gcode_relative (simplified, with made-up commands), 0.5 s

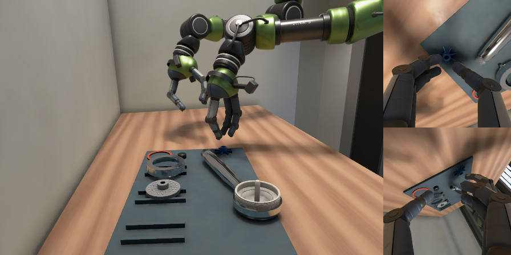R 530 -4 121, -10 63 -77, -88 31 36, 45, tips 0 -31 145, 12 31 147, -12 31 147. L 478 116 65, 0 0 -100, 81 59 1, 17, tips 0 17 145, 12 -17 146, -12 -17 146. Camera 671 728 268, -18 -94 -29, -98 19 -4

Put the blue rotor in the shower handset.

T1 G91 G1 X1.2 Y-0.1 Z-2.4 A0.0 B0.0 C0.0 S45.1
T2 G91 G1 X0.4 Y0.1 Z-1.9 A0.0 B0.0 C0.0 S17.1
